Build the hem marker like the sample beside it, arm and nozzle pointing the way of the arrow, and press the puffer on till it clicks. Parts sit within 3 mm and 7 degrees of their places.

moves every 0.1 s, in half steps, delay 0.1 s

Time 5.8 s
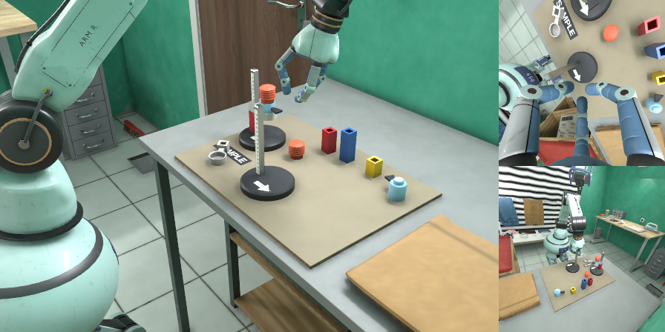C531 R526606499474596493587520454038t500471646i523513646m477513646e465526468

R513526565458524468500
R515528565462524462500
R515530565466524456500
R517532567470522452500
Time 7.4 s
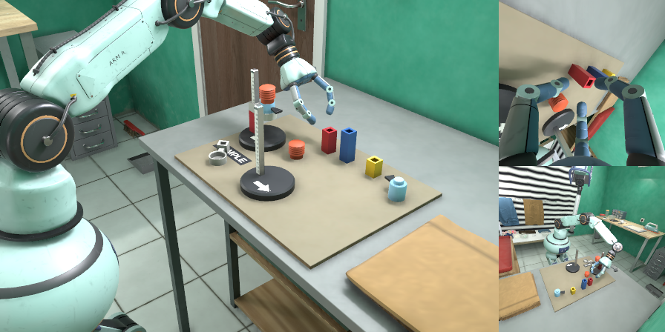C531 R541636534542576450534435432045t500469647i527515647m473515647e462557505

hold
R508508490
R515518483500502500500
R519526477
R519528477
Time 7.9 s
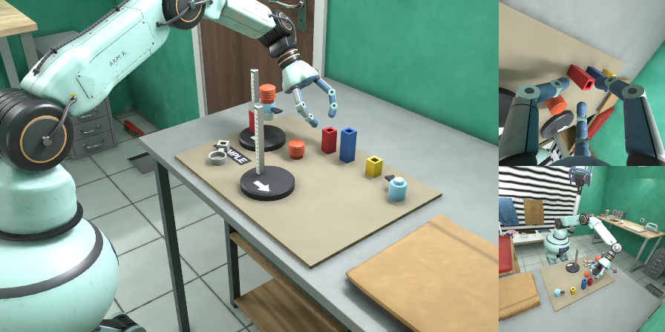C531 R543638532541576449534435431045t500469647i527515647m473515647e464558504

R517526479
R513524483t500502500i499499500m501499500
R509518486t500501500m501500500
R506512490
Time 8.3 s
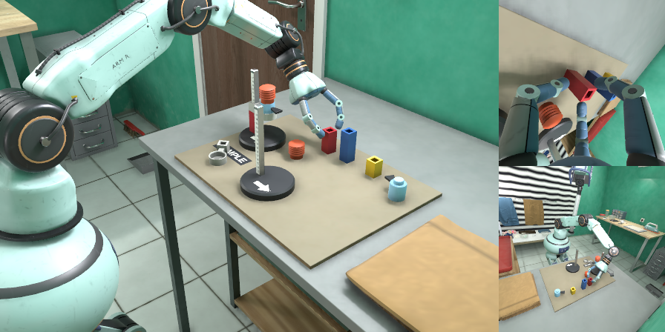C531 R547644527541575449534435431043t500471647i526515646m474515647e467560503

R504506496
hold
hold
Rt500506500i496498500m505497500
Rm509495500
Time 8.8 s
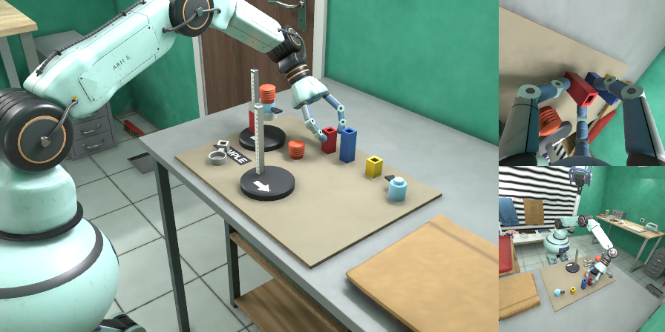C531 R547645526541576449534435431043t500471647i526514646m474515647e467561502

Rt500506500i496498500m504497500
Rt500505500i496498500m504497500
Ri496498500m503498500
Ri496498500
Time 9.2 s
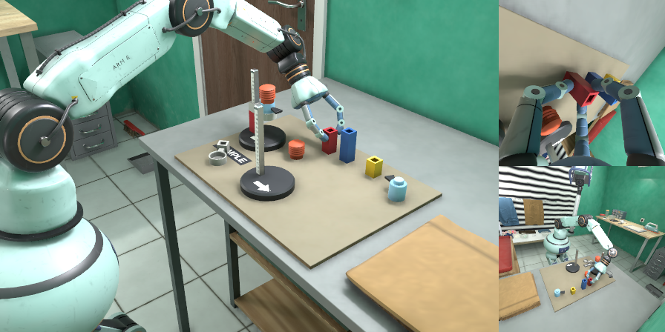C531 R547645527541576449534435431030t500478647i521512647m480511647e467561502

Rt500507497i491495496m509495496
Rt500514493i483490491m517490490
Rt500515492i481489489m519489488
Rt500512494i483491491m517491490
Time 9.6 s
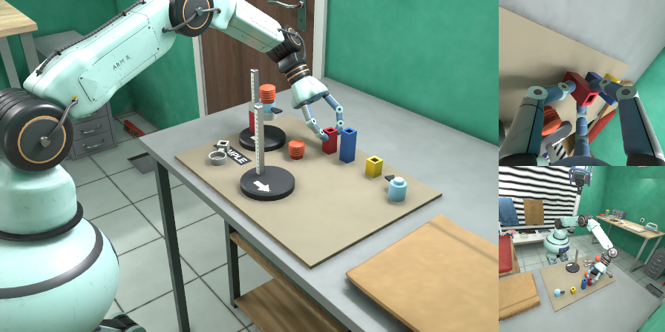C531 R547645527541576449534435431024t500482645i519510646m482509646e467561502

Rt500514493i479490488m521490488
Rt500514493i478490487m522489487
Rt500515493i477489487m523489487
R500496500i477490487
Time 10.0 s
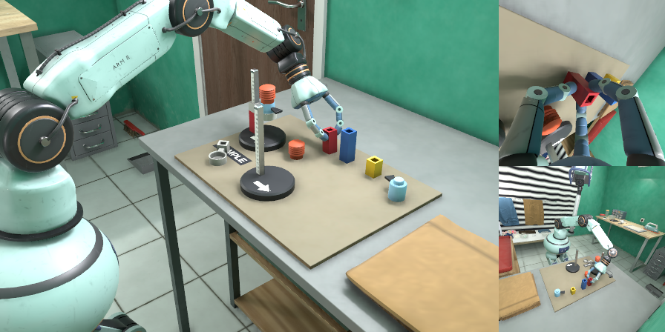C531 R547645527541576449534436431023t500483645i519509645m482509645e467560502

R500480500
R498458498t500513493m523489486
R489436487m524489486
R475424477502500502500
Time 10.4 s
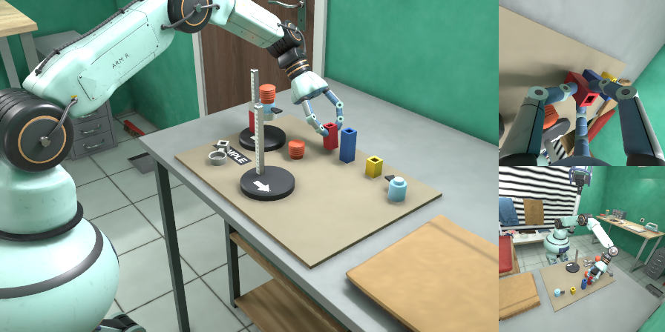C531 R546637525542576449534435431022t500484645i519510645m482509646e465554501

R462420466504498502500
R454420460504496502500
R448420455504496504500
R446424453504496506500
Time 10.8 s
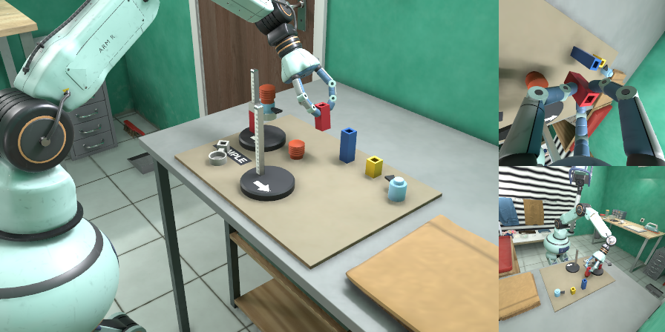C531 R538621518542577453536438430022t500484644i519510645m482509646e456533491

R446428449504498506500t500512494i476491487m524490486
R444430449504498504500
R441430447504496504500
R441434447504496504500
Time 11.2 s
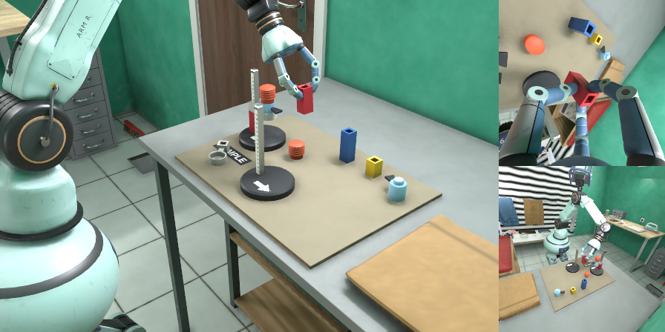C531 R525606507541580457540442429022t500484644i518510645m482509646e444516477

R441440447504496504500m525491486
R441446447502498504500
R446458451502498504500
R456474460
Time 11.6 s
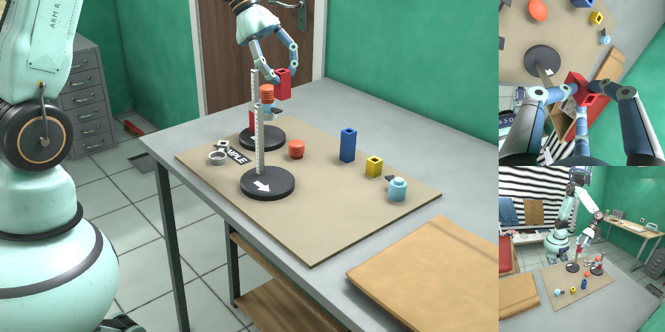C531 R511593495541583461544445429022t500484644i518510645m482509646e430506463

R469498474
R483514487500500502500
R494514496i475491486m526491485
R500508498
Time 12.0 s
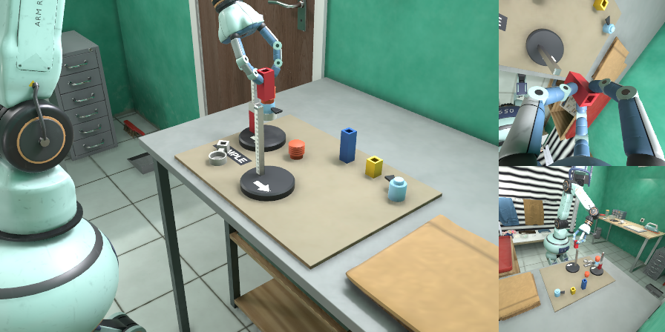C531 R506594491540583461545446429022t500484644i518510645m482509646e427504460

hold
Rt500511495
hold
hold
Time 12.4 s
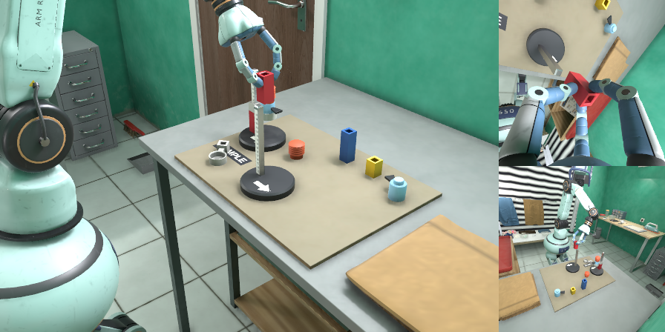C531 R506594491540583461545446429022t500484644i518510645m482509646e427504460

R492506508
R485512515500502502500
R485512515t500510496i475492487m525492486
R487510513
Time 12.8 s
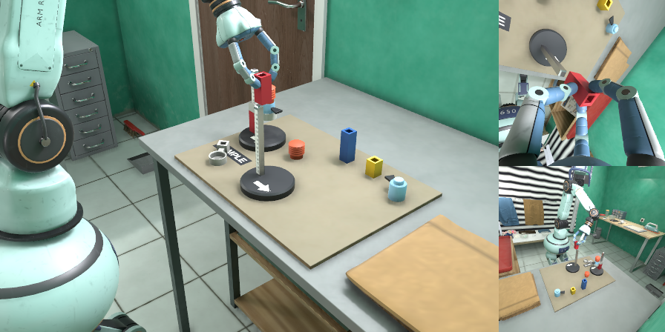C531 R504596493539583461545446429022t500484645i518510645m482509646e428504461

R492510508
R496512504t500508496i477493488m524493487
R498514502t500507496i478494489m523494488
R500514502t500506497i480495490m522495489
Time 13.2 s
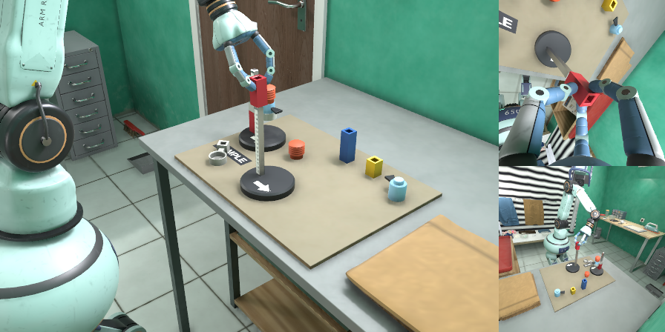C531 R503599494539584461545446429022t500484645i518510645m482510646e428505463

R500512500t500505497m521495489
R500510500t500507497i477494488m523494487
Ri475493487m525492486
R500502500t500509496i474492485m527491484
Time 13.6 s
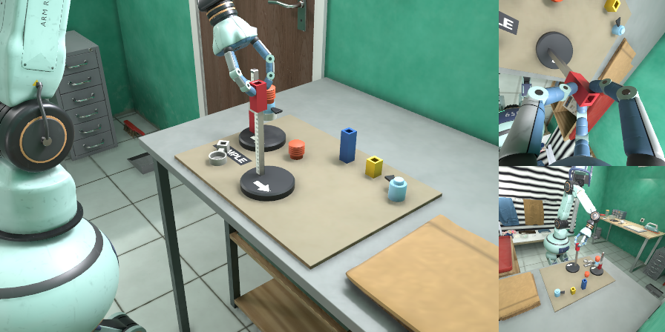C531 R503601494539584461545446429022t500484645i519511645m482510646e429505463

hold
Ri475492486m526492485
Rt500508496i476493487
Rm525493486
R500502500t500513493i480488488m521488487
R500516500i479488488
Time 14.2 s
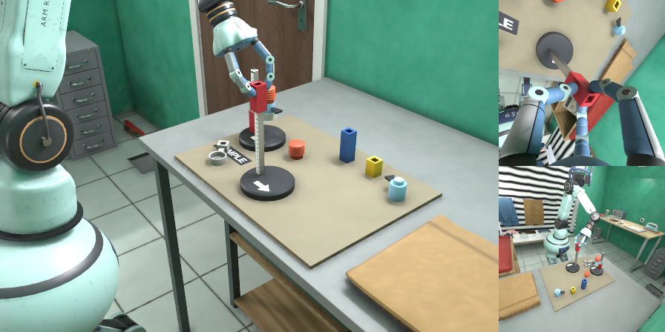C531 R503601494539584461545446429022t500484645i518511645m482510646e429505463

R500534500t500513493m522488487
R500550498m522488487
R500562500
R498572500
